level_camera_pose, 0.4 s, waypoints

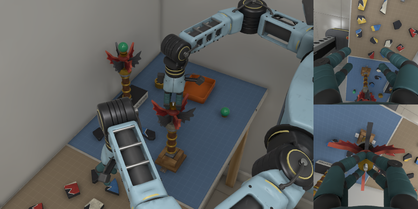R 55 814 865, 0 100 0, -15 0 -99, 0, tips 19 -6 130, 19 8 131, -19 9 131, -19 -10 131. L -81 737 516, 0 100 0, -93 0 36, 56, tips 18 36 131, 19 -36 131, -19 -36 131, -19 36 131. Base. Camera 1107, 0 68 73, 100 0 0
R514703466500600500485500401000t500500500i500500500m500500500r500500500 L480684379500600500407500536056t500500500i500500500m500500500r500500500 B500500500

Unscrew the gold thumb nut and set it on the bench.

R514703466500600500584500446000t500508496i500487493m500488495r500512494 Lt500501500i500499500m500501500r500499500
